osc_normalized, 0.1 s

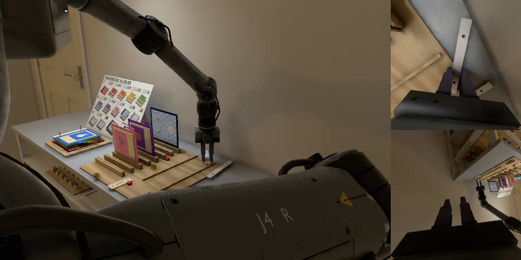R 457 -208 247, 37 79 -50, -91 42 0, 23. L 498 491 22, 1 2 -100, 97 -23 1, 21. Base. Camera 161 -611 555, 24 91 -34, 97 -26 -1

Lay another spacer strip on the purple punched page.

[0.000, 0.000, 0.000, 0.000, 0.000, 0.000, 0.51, 0.000, 0.000, 0.000, 0.000, 0.000, 0.000, 0.67, 0.000, 0.000, 0.000]
